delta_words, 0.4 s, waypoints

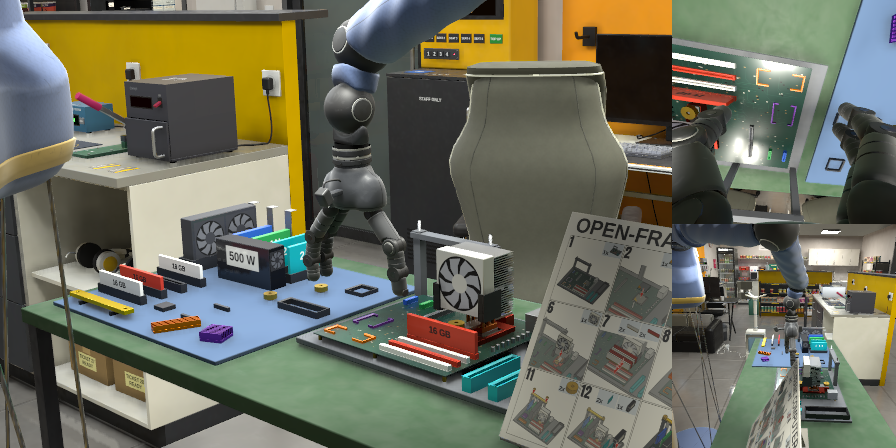R 16 464 1569, 1 100 1, -75 0 66, 141, tips 0 -82 177, 15 82 178, -15 81 178. Base. Camera 577, -1 24 97, 100 4 0

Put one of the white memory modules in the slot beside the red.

R left 108 down 1 away 111 tipaway 0 open 1t500499500i500500500m500501500 B500500500
